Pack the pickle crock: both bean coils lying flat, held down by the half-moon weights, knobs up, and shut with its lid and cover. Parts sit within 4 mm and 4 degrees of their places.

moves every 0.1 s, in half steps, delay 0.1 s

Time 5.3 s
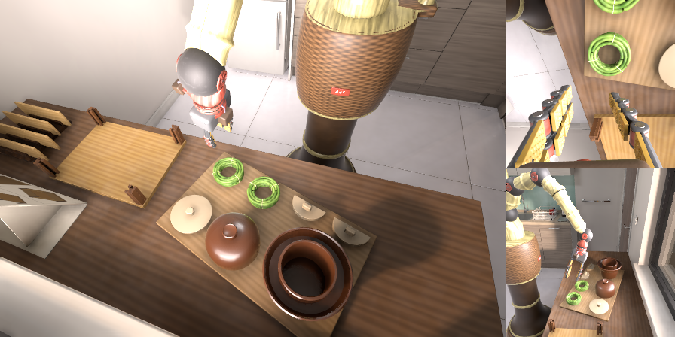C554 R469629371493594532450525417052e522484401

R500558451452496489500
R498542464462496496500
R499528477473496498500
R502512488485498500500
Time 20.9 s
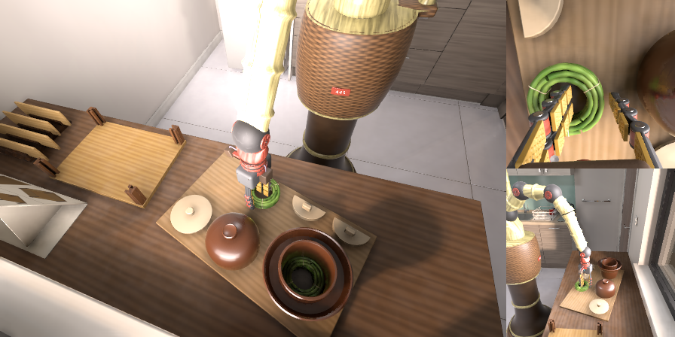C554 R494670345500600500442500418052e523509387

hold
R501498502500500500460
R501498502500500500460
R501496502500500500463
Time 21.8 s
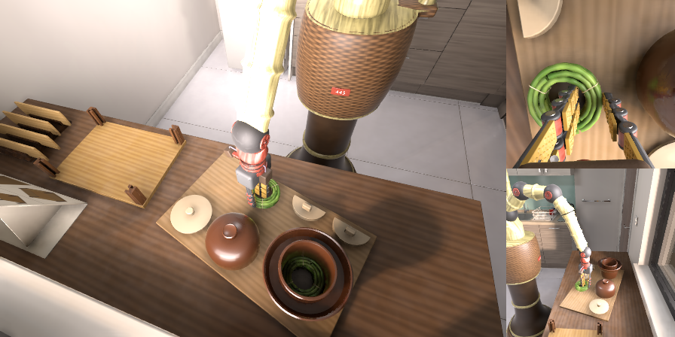C554 R494670345500600500442500418032e523509387

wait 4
R506476493497498503500
R510454483493496505500
R515426468488494509500
R520412460487492510500
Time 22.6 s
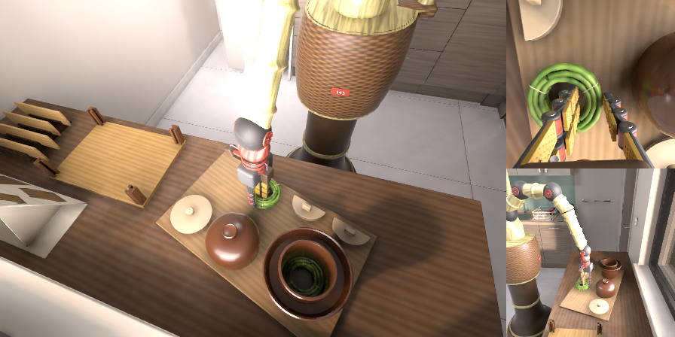C554 R495666343498600498443497418032e525505388

R525404449485492510500
R528406441484490509500
R532410433484488509500
R533416426482488509500
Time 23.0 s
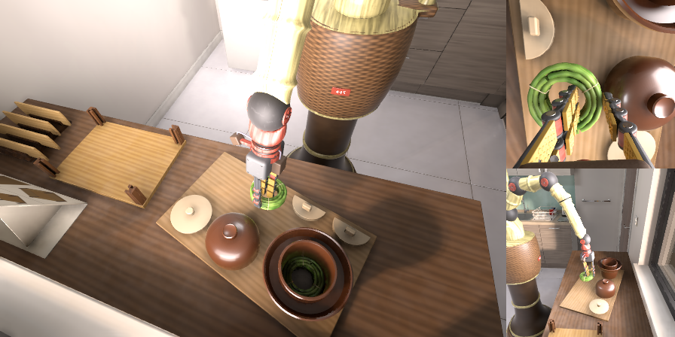C554 R499648333492599487449484415032e534491391

R537426420482488509500
R539432415481488507500
R540436411481486507500
R540440411481486507500
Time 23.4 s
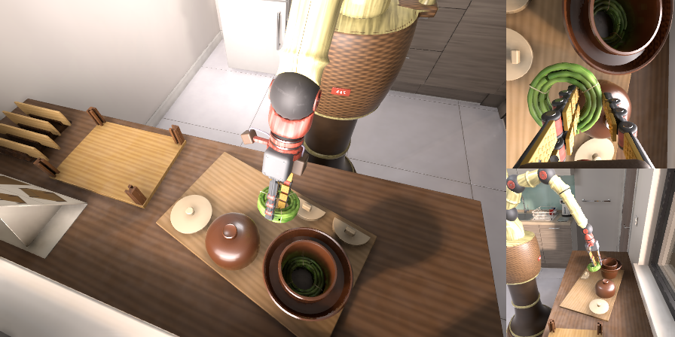C554 R507633317487596474458471414032e543483392

R542444410481488507500
R542450410480488508500
R540468413481488506500
R539490420483490505500
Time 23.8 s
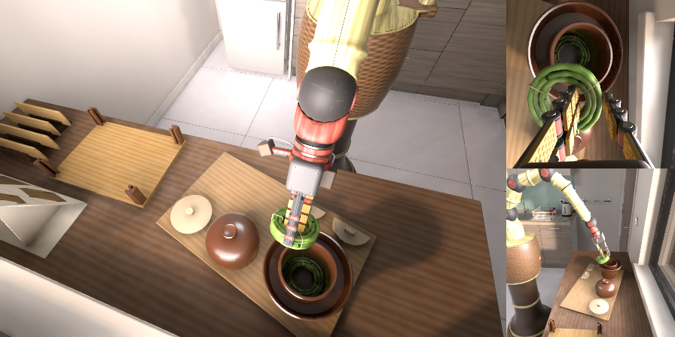C554 R516622295484589458469455416032e551481389

R529506439486492503500
R519510460488496503500
R508504482
hold
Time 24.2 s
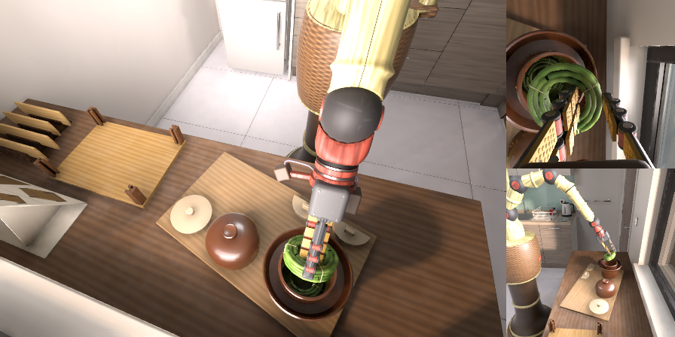C554 R521623283484586451474448419032e553485386

R500494504500498500500
hold
R499498503500500500500
hold
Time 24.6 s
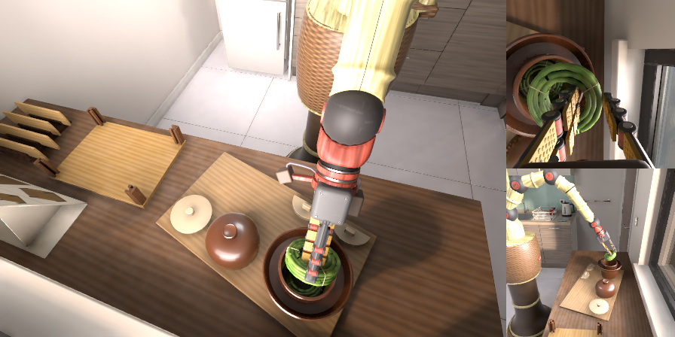C554 R522623283484585450475447419032e553486385

hold
R497510503
R496526506
R496544506
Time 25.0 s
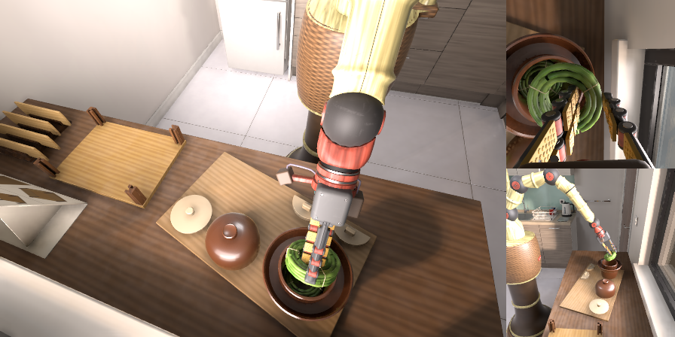C554 R522624282484585450474447419032e553486385

R495550504502500499500
R497558503
R499562503504500499500
R499558503506500498500
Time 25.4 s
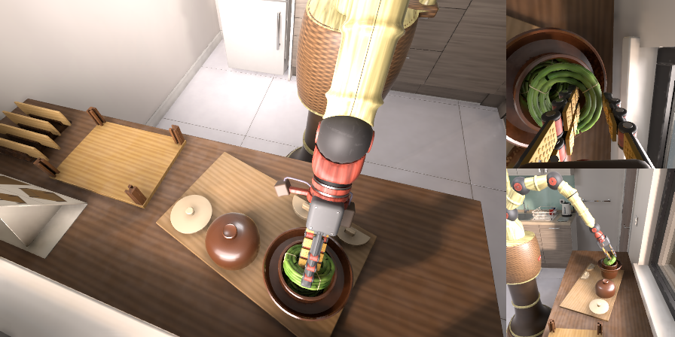C554 R521635283484586451474448418032e552494381

R499550503507500497500
R499540503509500496500
R499534503514500497500
R498526501514500497500
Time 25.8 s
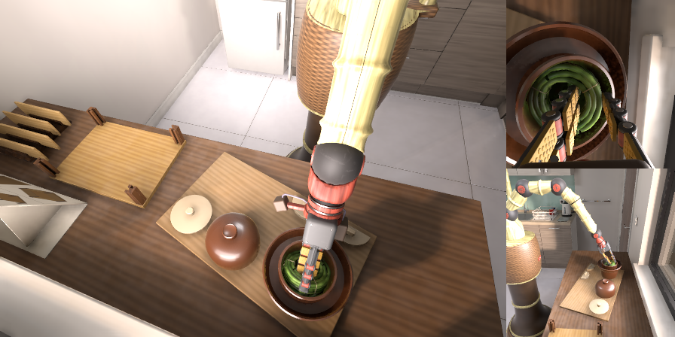C554 R521647282486589456473454416032e550503376

R497520499513500495500
R498518501511500496500
R498512501509500496510
R499508503506500498508
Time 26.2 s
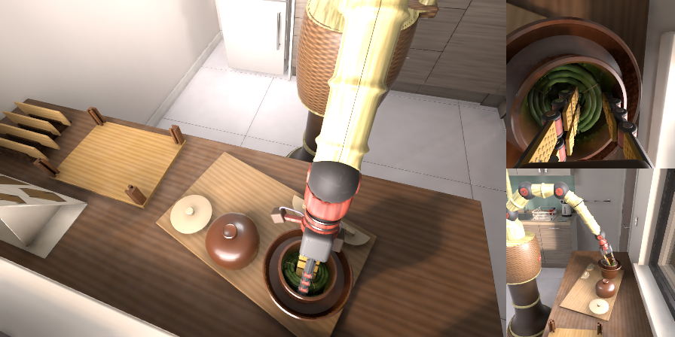C554 R521652282489593465472463411032e549508373

R499500503502500499500
hold
hold
hold
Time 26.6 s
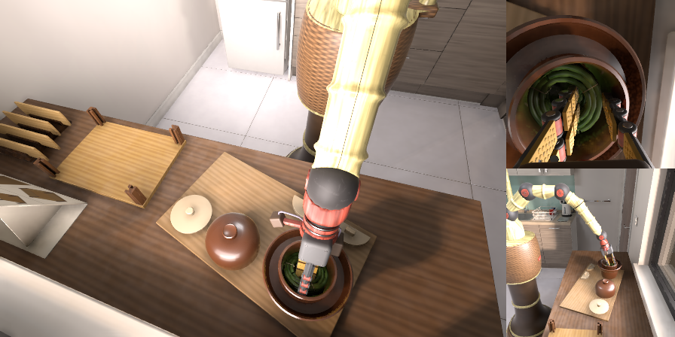C554 R521654282490594467472466410032e549510372

R499498503500500500500
hold
hold
hold
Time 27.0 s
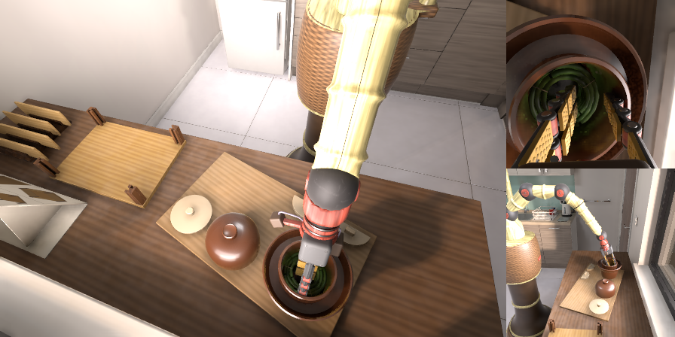C554 R521654282490594468472466410040e549510372

R501496502
hold
hold
hold
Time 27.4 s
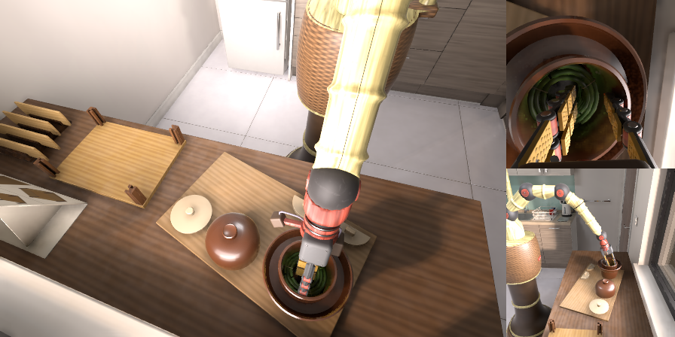C554 R521654282490594468472466410040e549510372

hold
hold
R496496501
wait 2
R497496503
hold
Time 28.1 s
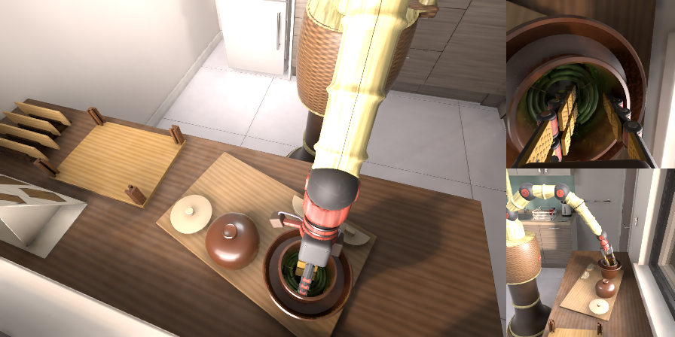C554 R521654282490594468472466410040e549510372

R500496504502500499469
R501498508509500496500
R503498512519500494500
R502498516525500492500
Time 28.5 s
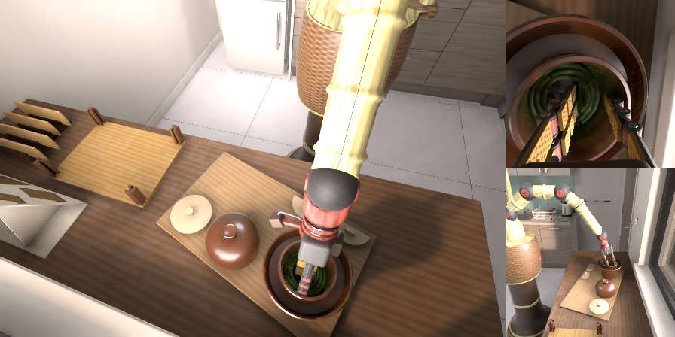C554 R521654282491595472471470409040e548511371

R504498516525500492500
R503498518525500492500
R505500517525500492500
R503504514522500491500
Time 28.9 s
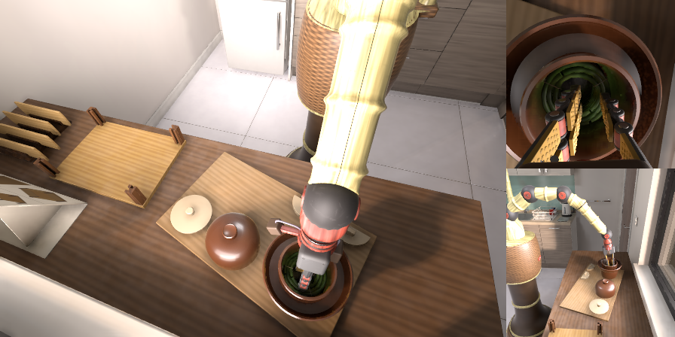C554 R521654285496599490470489405017e547515368

R503510512517500493500
R499516509509500496500
R500520506
R500522504
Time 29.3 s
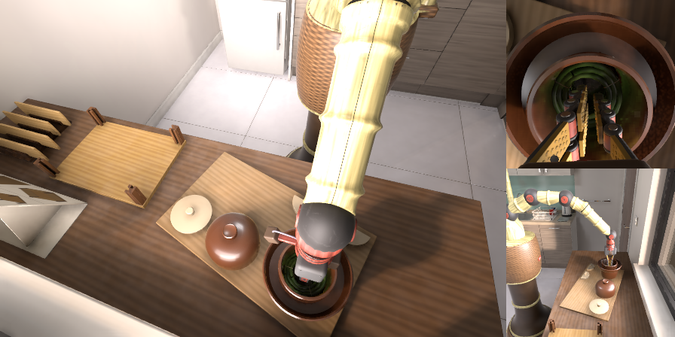C554 R522657287500600500470500405008e547520366

R499520503500500500516
R499512503
hold
hold
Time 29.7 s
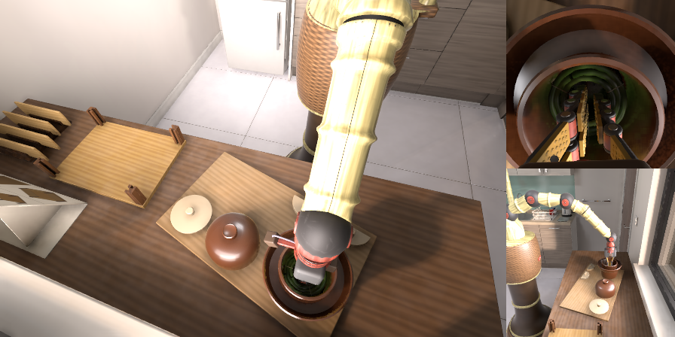C554 R522661287500600501470501405008e546525365

hold
hold
hold
hold
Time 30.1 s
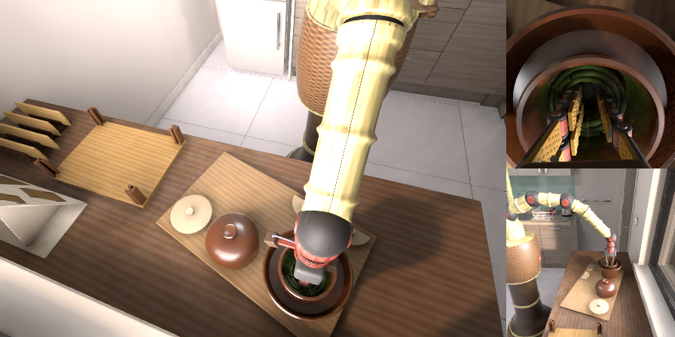C554 R522661287500600500470500405023e546524365

R500496500
R499496498
R499496496
hold
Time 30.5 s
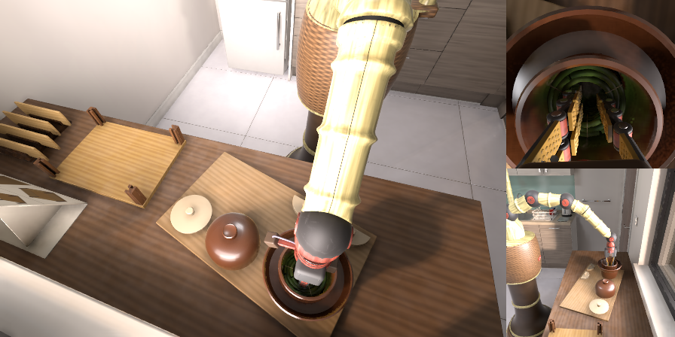C554 R522661286500600500470500405024e546525365

hold
hold
R500498504500500500490
R499498503500500500490
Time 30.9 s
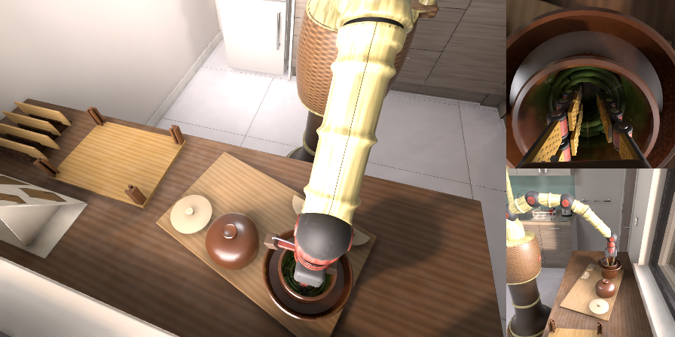C554 R522661286500600500470500405024e546525365

R499498503500500500490
hold
hold
R500496504498500501492
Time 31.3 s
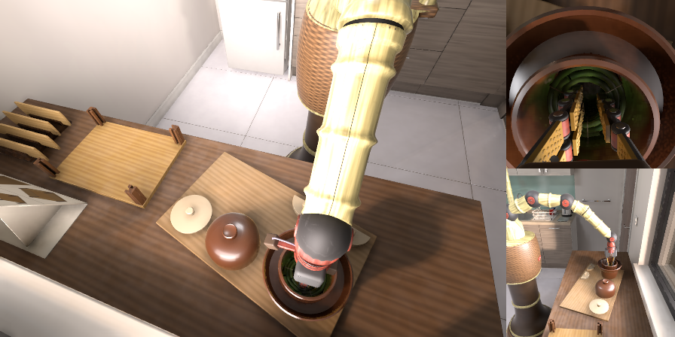C554 R522661286500600500470500405017e546525365

hold
hold
R499488503
R498474501
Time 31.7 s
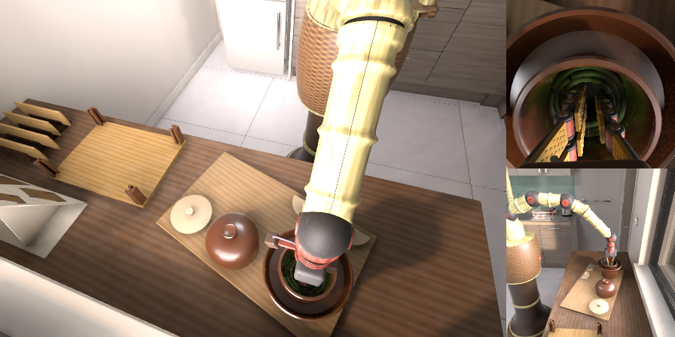C554 R522661286500600500470500405012e547524365

R498460501500500500528
R499454503
R501458504
R501462504
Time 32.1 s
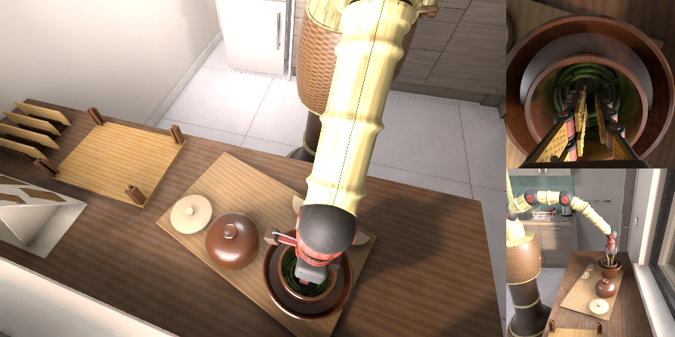C554 R522654286499600500470499405012e547520366

R499472503
hold
hold
hold
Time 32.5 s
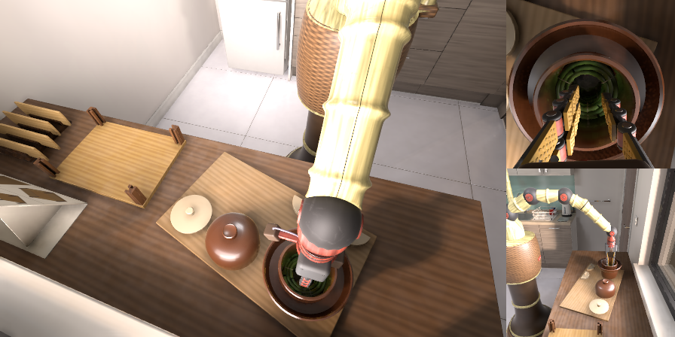C554 R522650286499600500470500405035e547516367

hold
hold
hold
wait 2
R500476504
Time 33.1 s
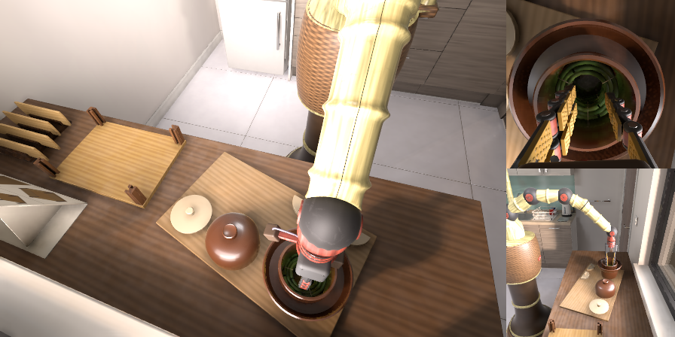C554 R522650286499600500470500405040e547516367

R502454510499502498494
R504436522499504498500
R506434541500506500500
R508440564500510500500
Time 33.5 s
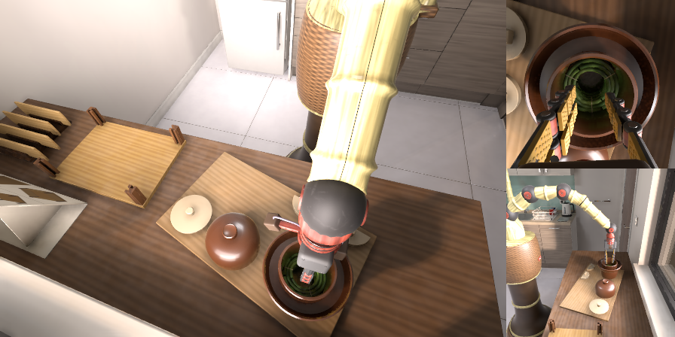C554 R523641289500600499468499405040e548509369

R515454585502514499500
R519484600502516499500
R518508605502516499500
R516526605502516499500
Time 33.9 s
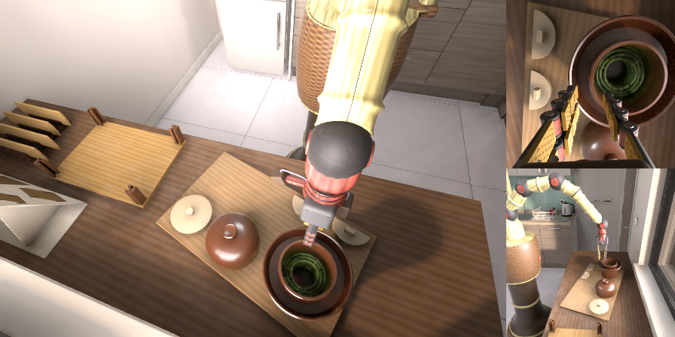C554 R526636309500600499458499409034e550491380

R515534602502516499500
R516546595502518499500
R515558587502518499500
R513566570502516499500
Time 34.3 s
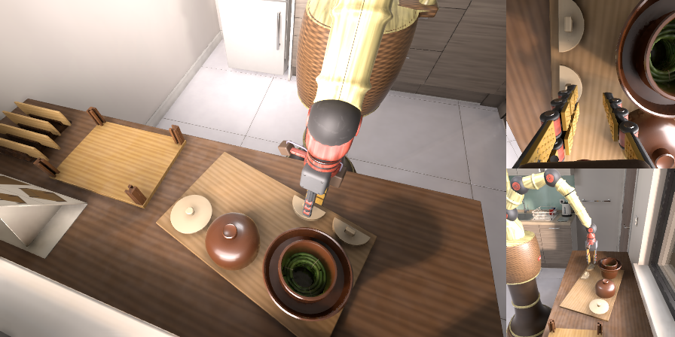C554 R529644326500600499448499415034e550488384

R509566555502512499500
R506554536500508500500
R503536525500506500500
R501516513
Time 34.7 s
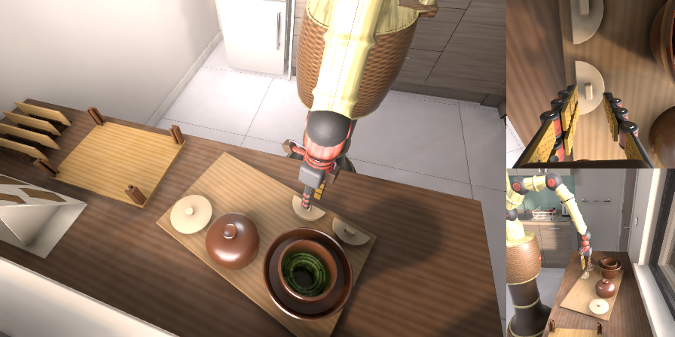C554 R531657336500600500441500419034e548495383

hold
hold
hold
R498514501
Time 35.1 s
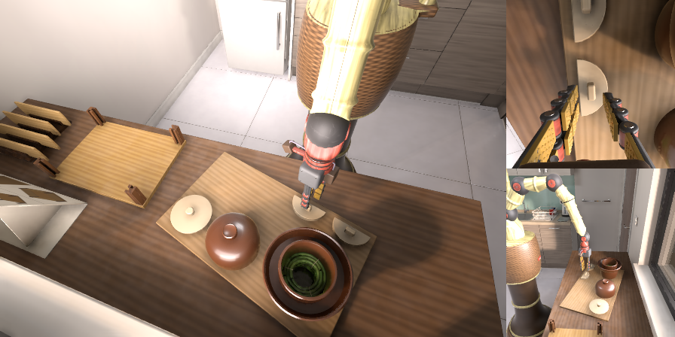C554 R531658337500600500441500420034e548495382

R496532501
R495540504
R496536501
R499532503
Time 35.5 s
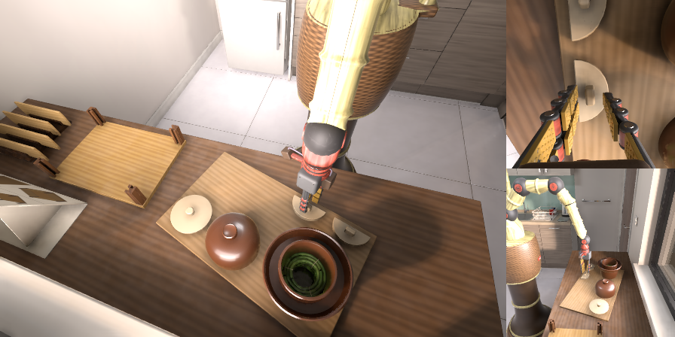C554 R531666336500600500441500419034e546502380

R499526503
R500514504
hold
hold
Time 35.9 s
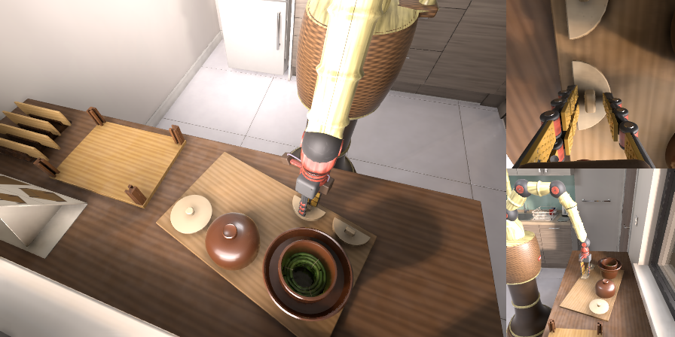C554 R531670337500600500441500419034e546505378

R501496502500500500466
hold
hold
hold
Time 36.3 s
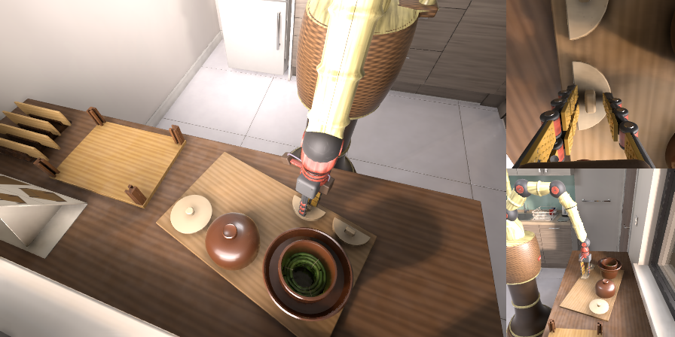C554 R531670337500600500441500419034e546505378

hold
hold
hold
hold
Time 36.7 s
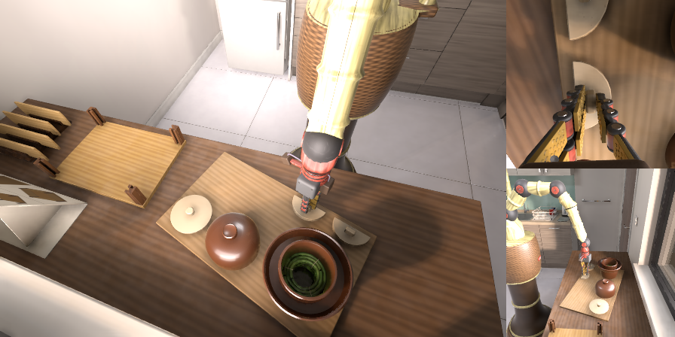C554 R531670337500600500441500419014e546505378

hold
hold
R499476496
R496454491
R495426483
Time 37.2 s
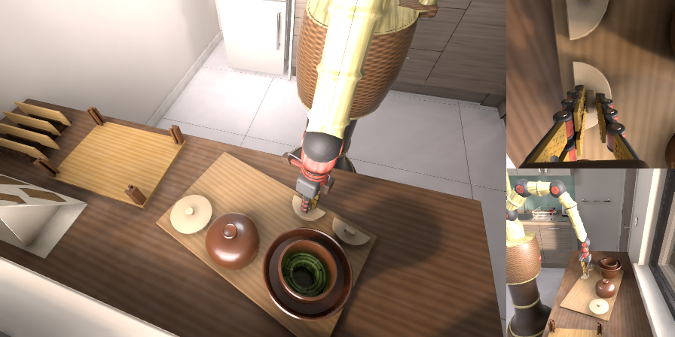C554 R531667336500600500441500419014e546502379

R495410483
R493396477
R493392473500502500500
R493396466
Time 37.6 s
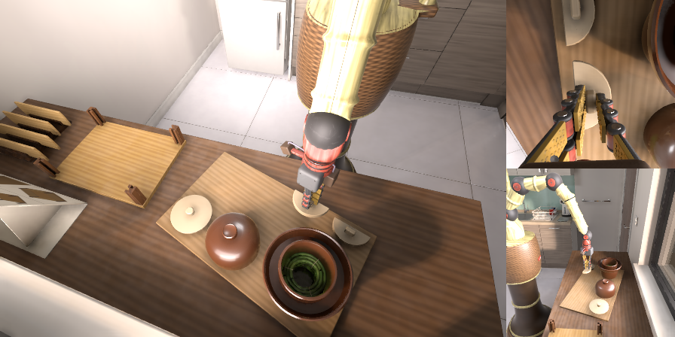C554 R530652332500600500441500419014e548492383

R488400453
R485418435
R480436418
R479464405500498500500
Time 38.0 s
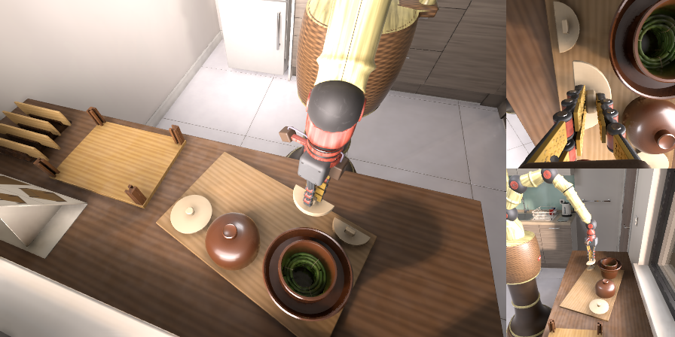C554 R527631320500600500440500420014e550484386

R477482399
R477498399
R477504399
R479512409
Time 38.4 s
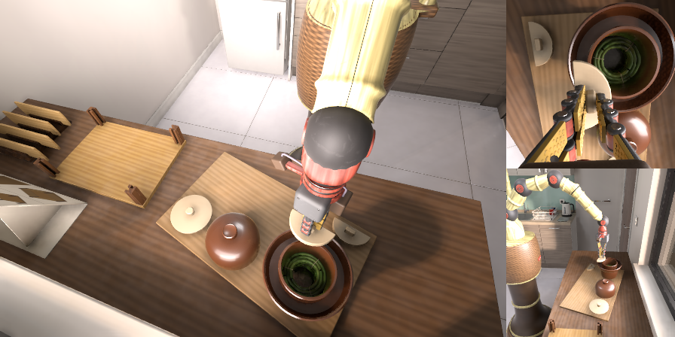C554 R522629299500600501441501420014e548496376

R482518423496498500500
R487518445
R490514465
R494506485498500501500
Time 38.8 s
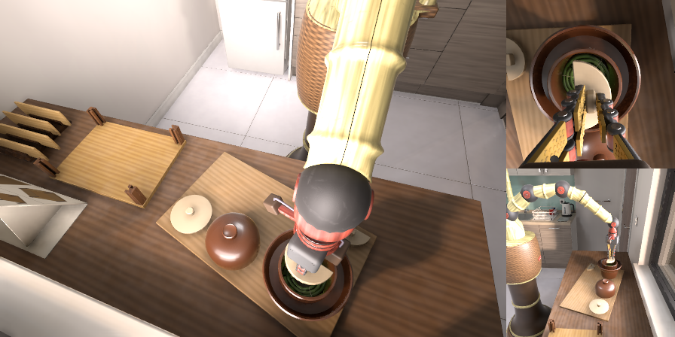C554 R519633285500600501441501419014e547506370

hold
R499494503
hold
R499498503
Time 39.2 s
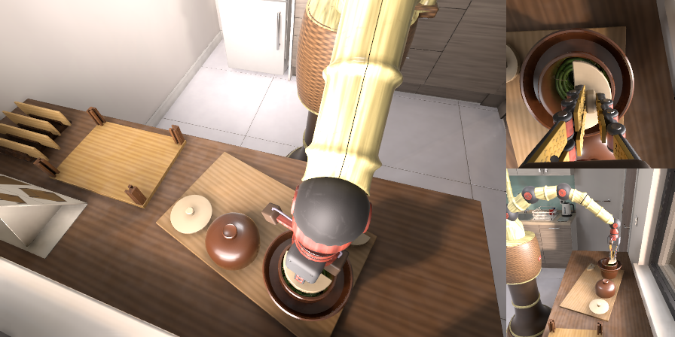C554 R519634282500600500441500419014e547509369

R498514501
R499534503
R500554504
R499560503
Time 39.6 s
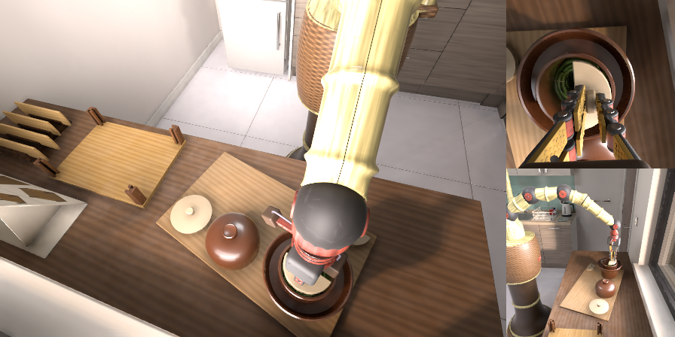C554 R519638282500600500441500419014e546512368

R499552503
R500538504
R500522504
R500516504498500501510
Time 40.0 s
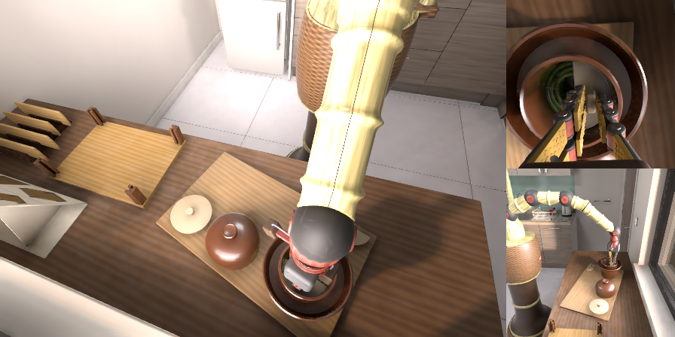C554 R519649282500600500441500419014e546520366

R500508504500500500508
hold
hold
hold
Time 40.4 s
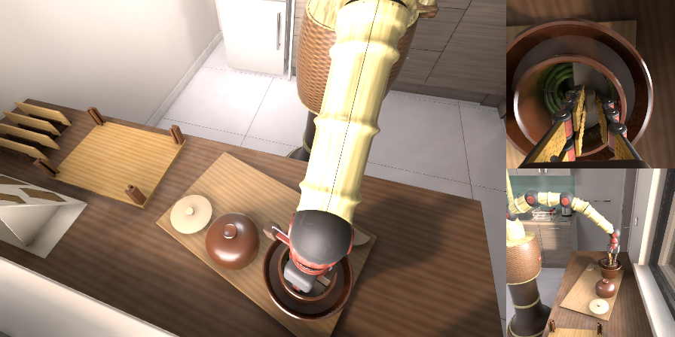C554 R519652282500600500441500419018e546522365

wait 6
R500496504
hold
hold
hold
R499474503
R502452506498500501512
